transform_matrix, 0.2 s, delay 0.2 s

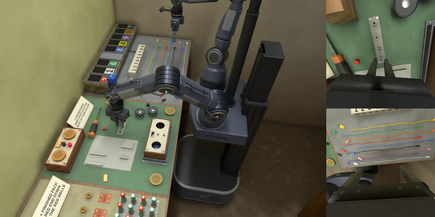R 323 -307 1092, 0 0 -100, 0 -100 0, 110. L 525 268 872, 0 0 -100, -97 24 0, 20. Base. Camera 177 1069 1890, 10 -68 -72, -99 -17 2
right matrix: 1.000 0.000 -0.002 0.323 0.000 -1.000 0.001 -0.307 -0.002 -0.001 -1.000 1.092; gripper: 0.110
left matrix: -0.243 -0.970 -0.002 0.525 -0.970 0.243 -0.001 0.268 0.002 0.001 -1.000 0.872; gripper: 0.020
base: 0.000 0.000 0.000

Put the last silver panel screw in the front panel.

right matrix: 1.000 0.000 -0.003 0.323 0.000 -1.000 0.001 -0.306 -0.003 -0.001 -1.000 1.092
left matrix: -0.243 -0.970 0.000 0.524 -0.970 0.243 -0.002 0.267 0.002 0.000 -1.000 0.855
